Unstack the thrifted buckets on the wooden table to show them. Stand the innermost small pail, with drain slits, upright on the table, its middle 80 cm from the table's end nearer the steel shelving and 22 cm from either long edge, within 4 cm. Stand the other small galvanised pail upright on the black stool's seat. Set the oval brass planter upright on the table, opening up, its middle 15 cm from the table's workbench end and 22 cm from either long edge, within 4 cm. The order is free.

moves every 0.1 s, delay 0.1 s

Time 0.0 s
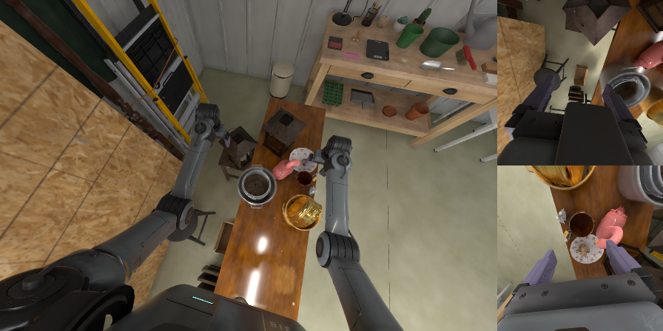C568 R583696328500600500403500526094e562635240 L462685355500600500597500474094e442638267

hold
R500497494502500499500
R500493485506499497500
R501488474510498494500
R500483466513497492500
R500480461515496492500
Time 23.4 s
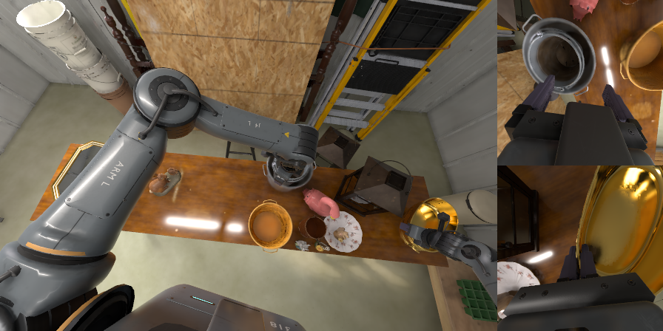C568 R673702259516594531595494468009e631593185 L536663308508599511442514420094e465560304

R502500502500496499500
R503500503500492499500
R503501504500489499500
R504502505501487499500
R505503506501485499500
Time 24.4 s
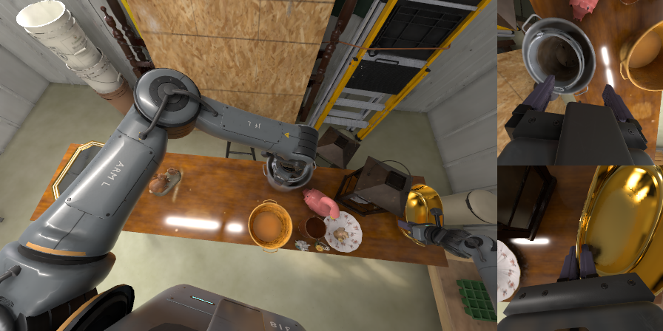C568 R675708263501594535600495509009e629600196 L536663308508599511442514420094e465560304

R502516499
R502514500
R501513501
R501511501
R500507500
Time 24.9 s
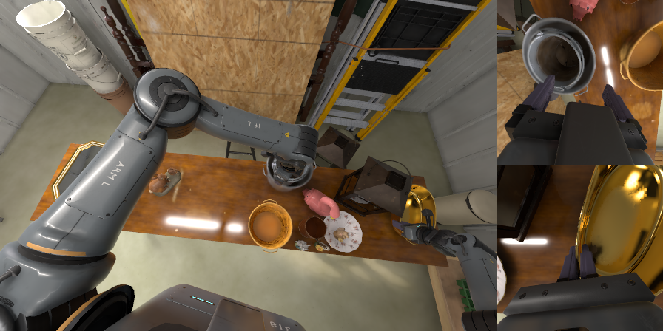C568 R676716264502593536599494509009e625606203 L536663308508599511442514420094e465560304

R499507499
hold
hold
R499500500
hold
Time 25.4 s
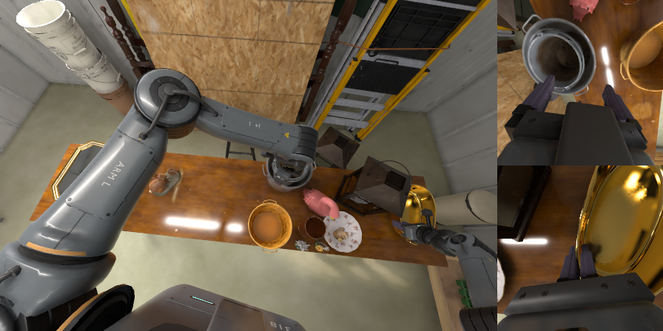C568 R676716264502594535599494509009e625607204 L536663308508599511442514420094e465560304

hold
hold
R500499500
hold
hold
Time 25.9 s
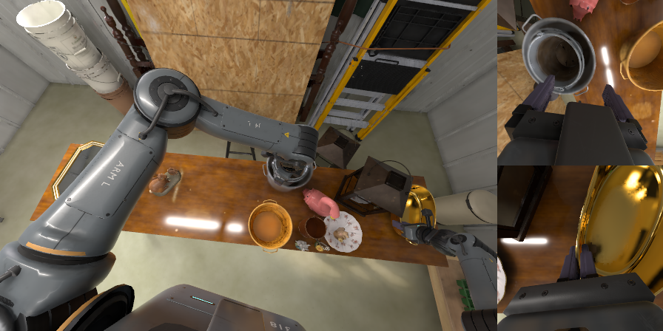C568 R676716263502594535599495509009e625606203 L536663308508599511442514420094e465560304

hold
R501499501501500499517 L501500500500500500460
R501500501500500500500 L501500500500500500460
L500500500500500500460
hold
R501500500 L500500500500500500460
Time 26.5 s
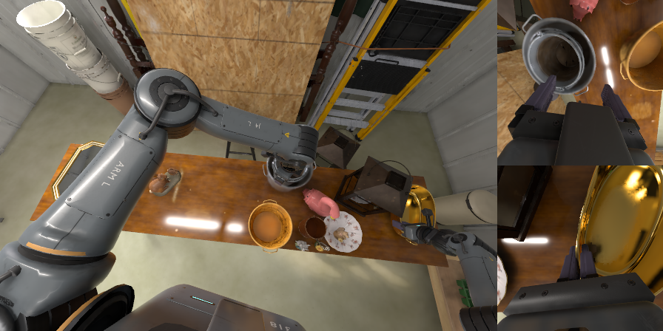C568 R676716264501594535599496509009e625606205 L536663309508599511442514420082e465560303

R501500500501500499500 L501500500500500500460
L500500500500500500464
hold
hold
hold
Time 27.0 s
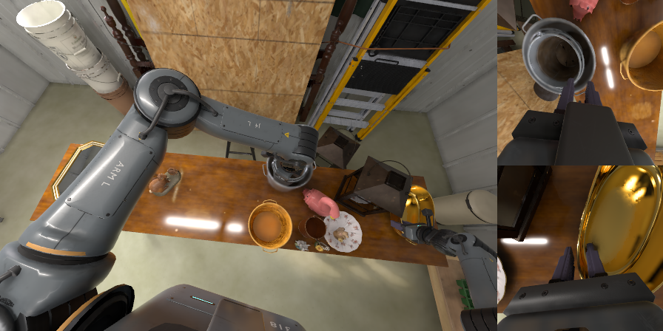C568 R676716264502594535599495509026e625606204 L536663308508599511442514420024e465560304

hold
R500497498
R499492494
R500483490
R500471487500500501500
R500462490 L501500500
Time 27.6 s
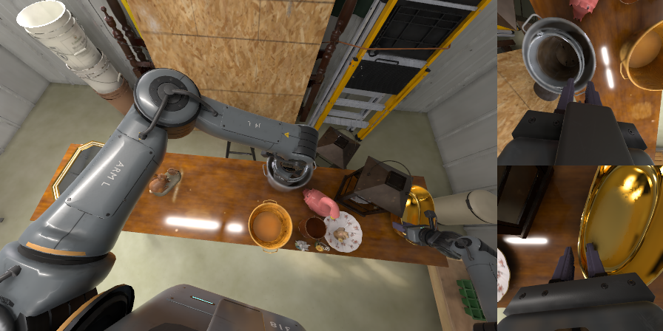C568 R676714262502594535599494509026e627603197 L536663308508599511442514420024e465560304

R501458494
R501460499
R502463503
R502470504
R502478503
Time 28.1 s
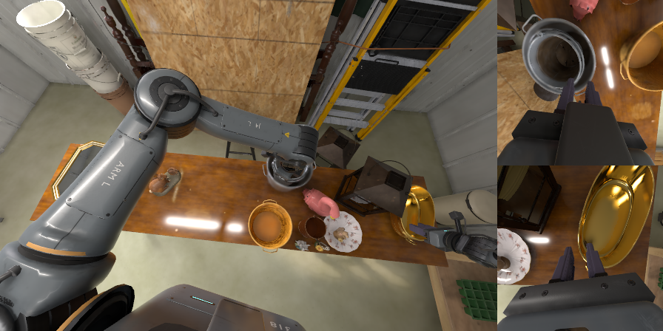C568 R676691259502594535599495509026e633586185 L536663308508599511442514420024e465560304

R501488502
hold
hold
R499500500
hold
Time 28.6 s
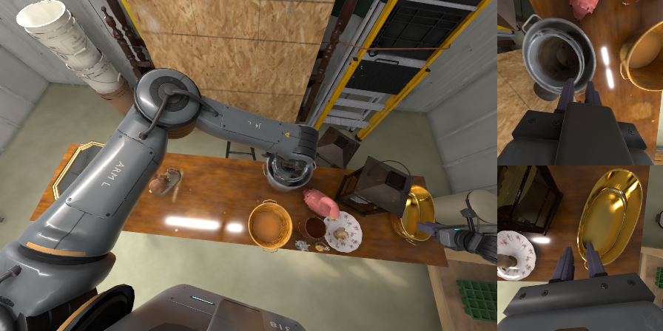C568 R677684260501594535599495509026e634583184 L536663308508599511442514420024e465560304

L500503500
L501512501
L501523502
L502531503
L502533503
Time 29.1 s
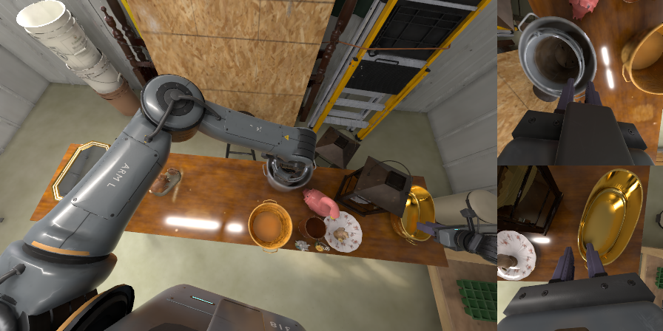C568 R677684260501594535599495509026e634583184 L537668309508599511442514420024e466564303

L503528502501500500500
L502521502
L502516502
L500513502
L500507501
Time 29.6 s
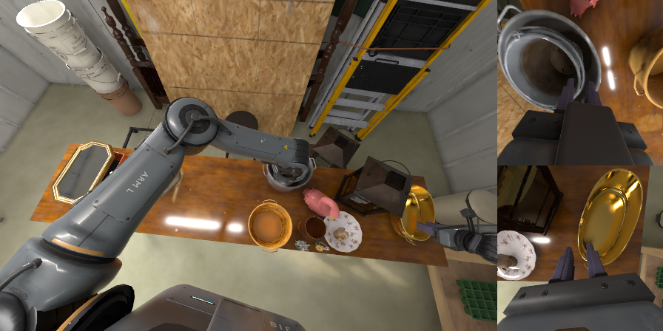C568 R677684260501594535599495509026e634583184 L538682310508599512442514420024e470573301

hold
hold
L500500500500500500476
hold
hold
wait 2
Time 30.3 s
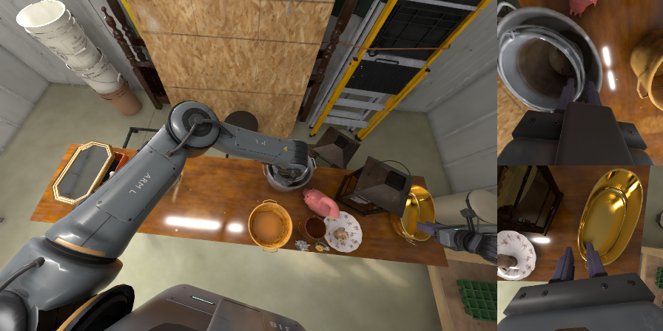C568 R677684260501594535599495509026e634583184 L538684310508599512442514420024e470575301

hold
hold
hold
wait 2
L500488500e497490502
L500475500e494481504
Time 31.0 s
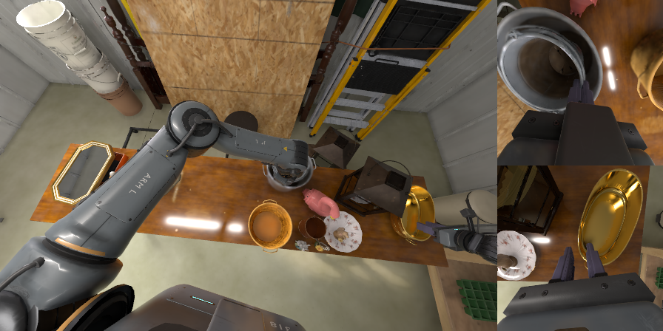C568 R677684260501594535599495509026e634583184 L538684311508599512442514420004e470575301

L501462501500500499500e492472505
L500454500
L500448501
L500448500
L500446500
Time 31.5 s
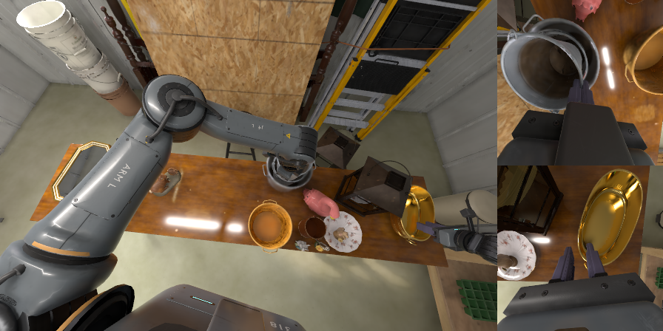C568 R677684260501594535599495509026e634583184 L538663310508599511442514420004e466560303

L497449500e490467499
L482461497500495500500
L465475494500489500500
L453488493500486500500
L449496492500485500500e459488506
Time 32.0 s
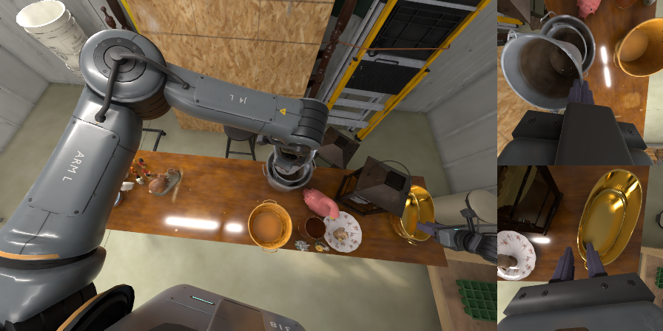C568 R677684260501594535599495509026e634583184 L529639309507599512449514415004e455546305

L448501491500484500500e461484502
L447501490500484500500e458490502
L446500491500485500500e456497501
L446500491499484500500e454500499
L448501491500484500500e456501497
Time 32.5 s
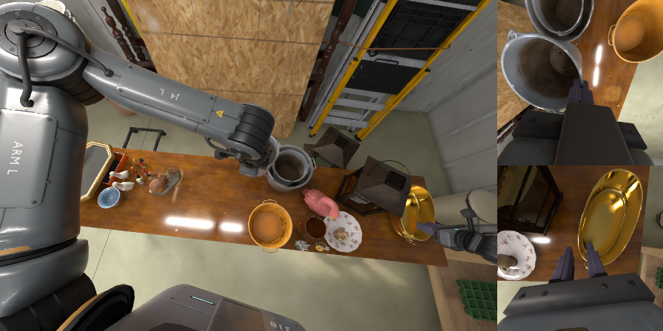C568 R677684260501594535599495509026e634583184 L500639304504599514477514404004e431541307

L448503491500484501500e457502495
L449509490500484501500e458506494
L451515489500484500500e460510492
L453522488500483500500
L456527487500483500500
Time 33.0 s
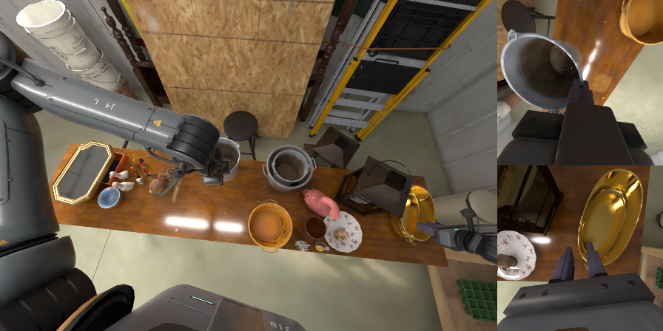C568 R677684260501594535599495509026e634583184 L471643298500599514508514401004e407544304

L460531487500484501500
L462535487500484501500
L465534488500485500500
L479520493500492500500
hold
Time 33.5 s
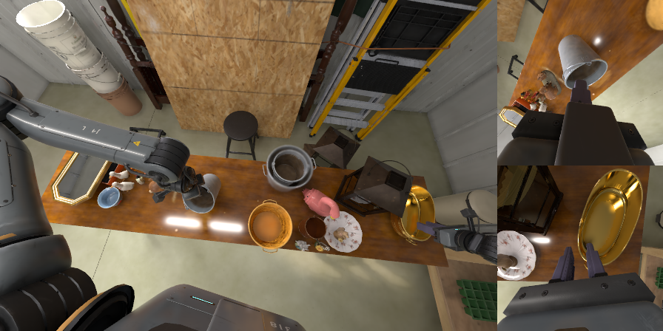C568 R677684260501594535599495509026e634583184 L449660291495599513538513409000e390557298

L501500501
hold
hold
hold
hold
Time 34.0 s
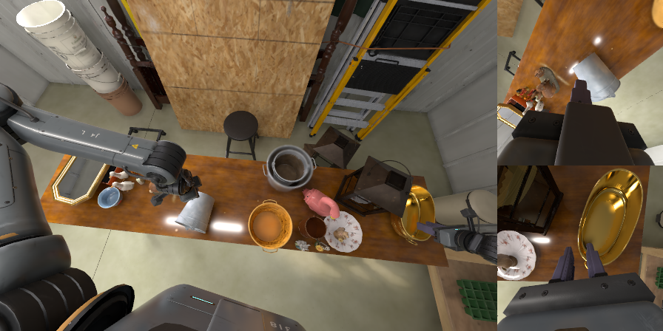C568 R677684260501594535599495509026e634583184 L448661290495599513539514409000e389558298

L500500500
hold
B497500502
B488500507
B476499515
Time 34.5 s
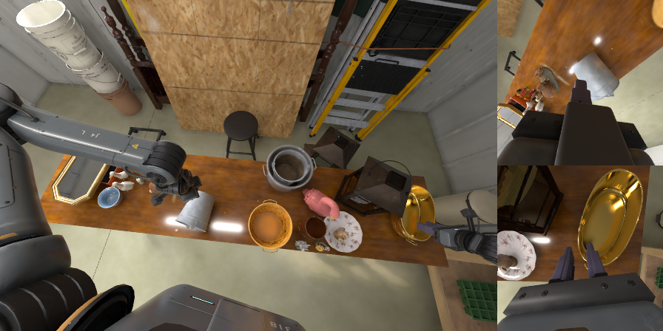C568 R677684260501593535599495509026e634583184 L448661291495599513539514409000e389558298

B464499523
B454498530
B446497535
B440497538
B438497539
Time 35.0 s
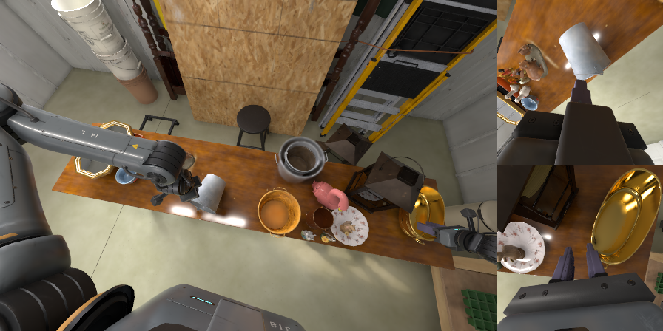C568 R677684260501594535599495509026e633583183 L448661291495599513539514409000e386558293

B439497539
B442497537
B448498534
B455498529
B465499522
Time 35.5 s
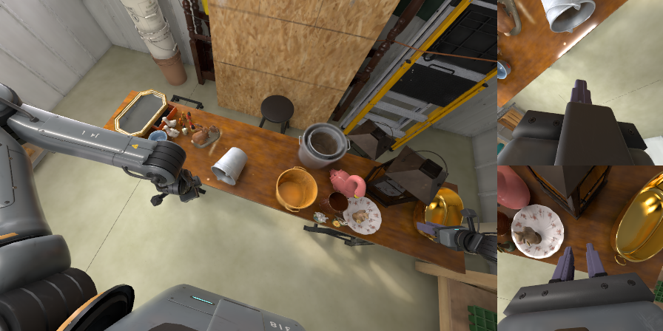C569 R677684259501594535599495509026e634583184 L448661290495599512539513409000e389558298

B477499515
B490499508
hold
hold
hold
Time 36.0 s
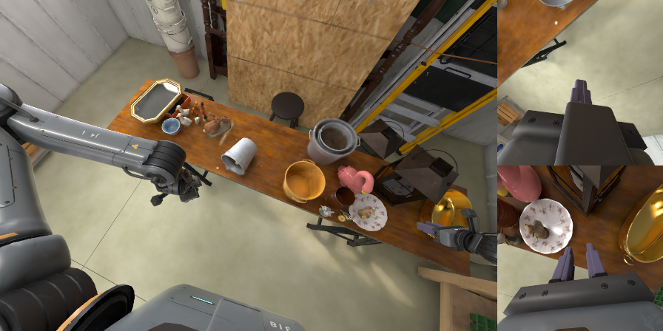C568 R677684260501594535599495509026e634583184 L448661290495599513539514409000e389558298

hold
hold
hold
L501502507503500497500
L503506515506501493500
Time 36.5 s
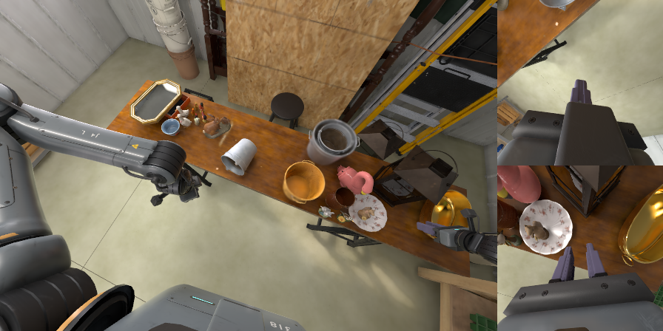C568 R677684260501594535599495509026e634583184 L448661291495599513539514409000e389558298

L503509522509501490500e467519479
L504509527511501488500e460523471
L504509529512502487500e461519465
L504510531513502486500e465514464
L505510532513501486500e471515466
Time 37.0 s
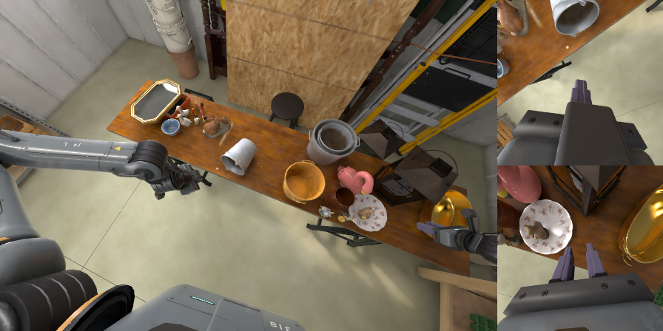C568 R677684260501594535599495509026e634583184 L450666303514595529541521411000e372567285

L505509532513501486500e476516469
L504508531513502486500e483516473
L503509530514502486510e490514483
L503510528514502486507
L504512525513502485509
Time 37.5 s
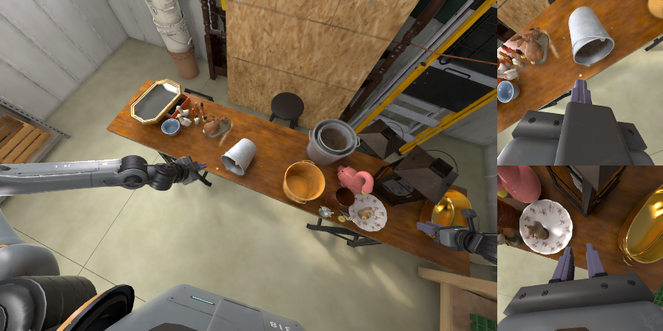C568 R677684260501594535599495509026e634583184 L452672320537579549545531416000e362575272

L504514520513502485500
L504517516514502486516e510527505
L504519512514501486500
L503521508513501486523
L503523504513502486500
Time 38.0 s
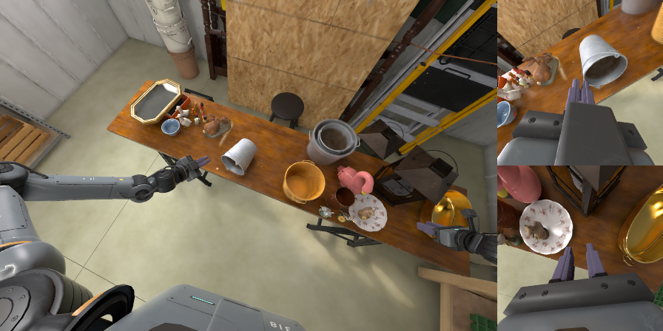C568 R677684260501594535599495509026e634583184 L453680331556552565552539424013e366587274

L503525502513502486509
L503525500512501486500
L502523499511501488504
L501518500509501491500
L501511500506501493500
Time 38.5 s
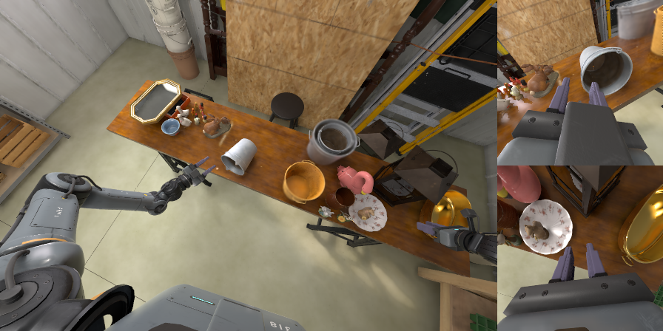C568 R677684260501594535599495509026e634583184 L454693332567520571560542432040e380611274

L500505500
L500502500
hold
hold
L500500500501500500500
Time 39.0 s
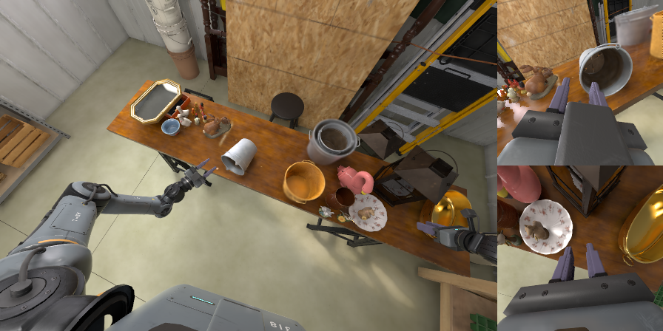C568 R677684260501594535599495509026e634583184 L455697332569512571562542433040e386619271

hold
L505500503
L512500510500501500500
L519501517500501500497
L523502521500501500500e518505511
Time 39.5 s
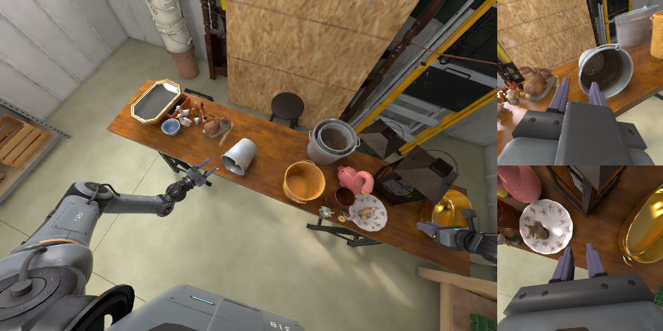C568 R677684260501594535599495509026e634583184 L457697334569512571561542433040e387620272

L523503520500501500495
L519502518
L515502515500500500497
L512502513
L509501509
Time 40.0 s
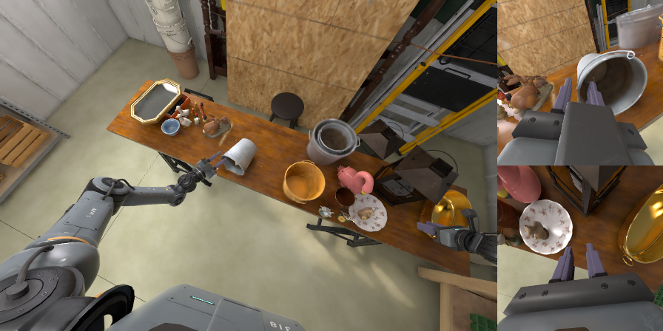C568 R677684260501594535599495509026e634583184 L468698344570511570561542433032e396623276

hold
hold
L499501500500500501468
hold
hold
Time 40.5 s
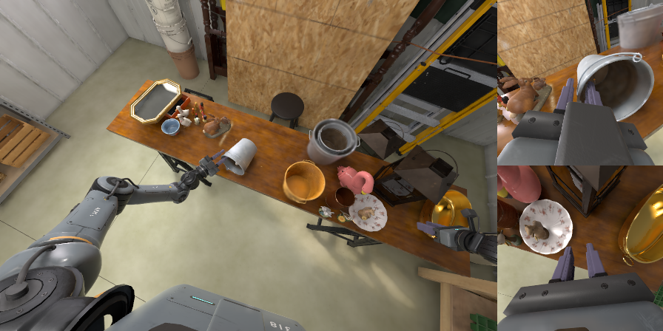C568 R677684260501594535599495509026e634583184 L470698347570511570561542433026e398623277

hold
hold
hold
L503489503
L506478507499500499500
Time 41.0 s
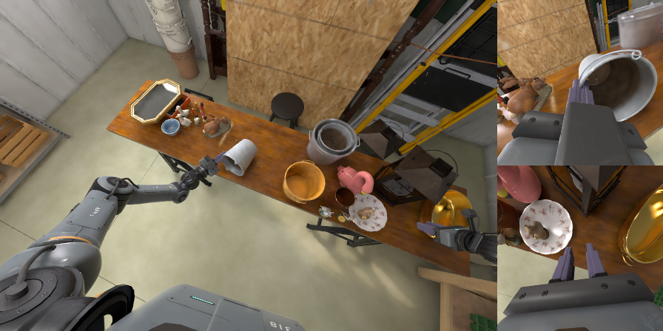C568 R677684260501594535599495509026e634583184 L470698347570512570560543433005e398623277

L506472512497499499500
L505473512494497499500e486474514
L503478511490494498500
L501484511487491498500
L499488509486490499500
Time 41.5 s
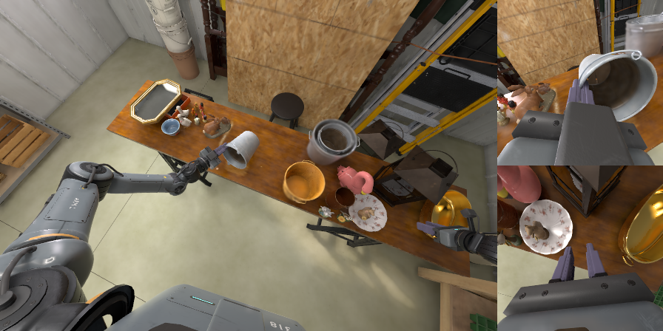C568 R677684260501594535599495509026e634583184 L473685353565520573566534432005e391611283

L498490508486490499500
L497491508485490498500
L498492508485490498500
L498492508485490499500
L497492507485489499500
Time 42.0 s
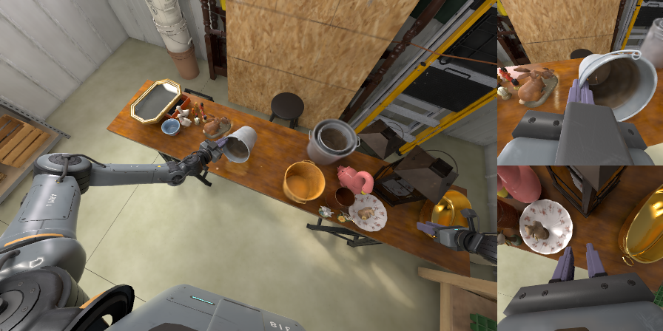C568 R677684260501594535599495509026e634583184 L472681357550542576579514440005e384601285

L498492507485489499500e497484506
L498493507485490499500
L498493507485490499500
L498494506485490499500
L498495507485489499500
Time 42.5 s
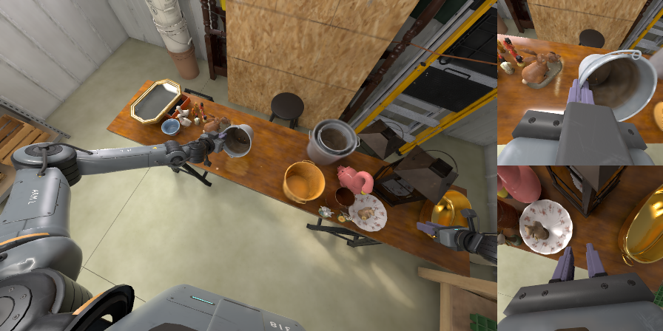C568 R677684260501594535599495509026e634583184 L470677361535563569590498456005e383594288

L498497507485489499500
L498498507485489499500
L498499507485489499500
L498501507485490499500
L498503507485490499500e522497514
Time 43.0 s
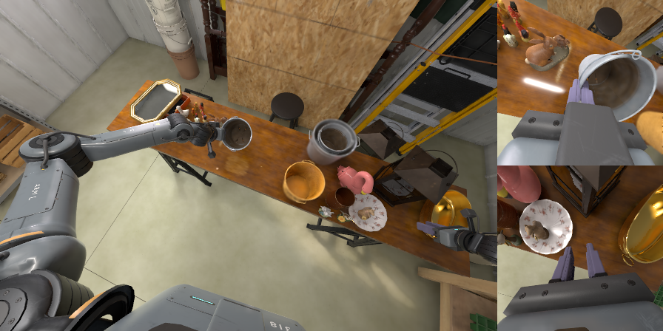C568 R677684260501594535599495509026e634583184 L469676364523581554597487478005e389591293

L498504507485489499500
L498505508485489500500
L498506508485490500500
L499506509486490499500
L499506509486489499500
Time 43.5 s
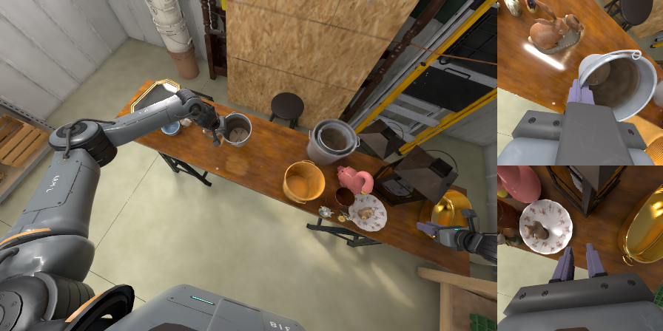C568 R677684260501594535599495509026e634583184 L468679369515594531599484502005e402591300

L499508508486489499500
L500515506488492500500
L500521504492494500500
L499520502
L498517500499499500500
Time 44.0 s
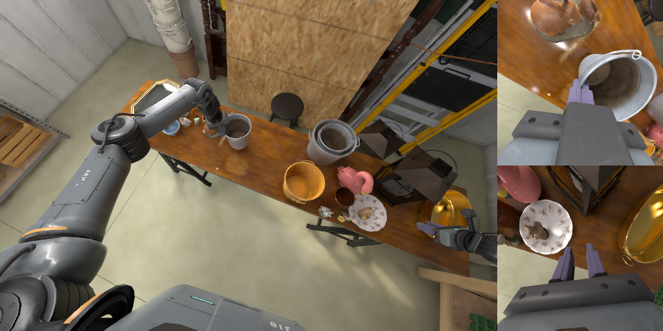C568 R677684260501594535599495509026e634583184 L468687372512598512597485521005e422592305

L499515500
L501513501
L500507501
hold
hold
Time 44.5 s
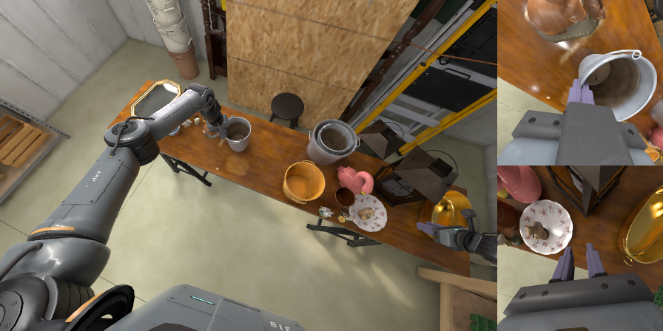C568 R677684260501594535599495509026e634583184 L468692372512599511597486521005e427595304

hold
L501500500500500499500
hold
hold
L500500500
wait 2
